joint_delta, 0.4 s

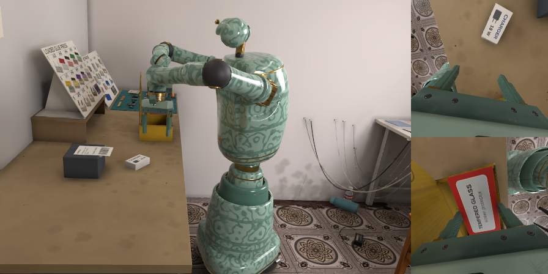R joints 117 28 -97 111 -110 104 -32, 443 -80 120, -1 -1 -100, -99 14 1, 79. L joints 124 38 -113 108 -111 101 -89, 495 200 97, 1 14 -99, 84 -54 -6, 88. Torso joints 238. Base. Camera 681 1431 528, -28 -90 -33, -96 27 9

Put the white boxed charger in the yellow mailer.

R487449505464496490514496 L466542481330547447220500 B500500500
